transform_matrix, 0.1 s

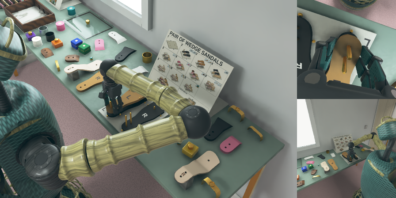R 496 16 54, 0 0 -100, -1 100 0, 57. Base. Camera -60 -898 1138, 46 54 -70, 76 -65 0
matrix: -1.000 -0.009 0.002 0.496 -0.009 1.000 -0.002 0.016 -0.002 -0.002 -1.000 0.054; gripper: 0.057
base: 0.000 0.000 0.000

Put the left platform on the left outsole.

matrix: -1.000 -0.009 0.003 0.497 -0.009 1.000 -0.001 0.016 -0.003 -0.001 -1.000 0.041; gripper: 0.046
